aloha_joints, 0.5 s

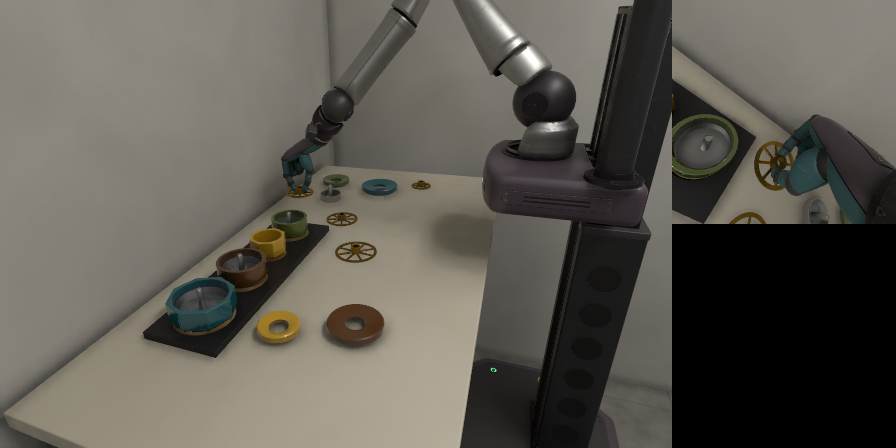R joints 19 45 27 102 83 -15 -95, 616 33 99, 0 0 -100, 100 2 0, 8, tips 15 30 124, 16 60 125, 7 45 63, -10 43 56, -22 42 51. Torso joints 729. Base. Camera 111 988 490, 35 -83 -42, -93 -37 -5
[0.327, 0.781, 0.475, 1.776, 1.451, -0.264, -1.653, 0.08, 0.015, 0.030, 0.124, 0.016, 0.060, 0.125, 0.007, 0.045, 0.063, -0.010, 0.043, 0.056, -0.022, 0.042, 0.051, 0.729, 0.000, 0.000, 0.000]

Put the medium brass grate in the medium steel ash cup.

[0.149, 0.793, 0.530, 1.789, 1.414, -0.378, -1.525, 0.00, 0.017, 0.043, 0.120, 0.018, 0.046, 0.121, 0.007, 0.045, 0.063, -0.010, 0.043, 0.056, -0.021, 0.041, 0.051, 0.729, 0.000, 0.000, 0.000]
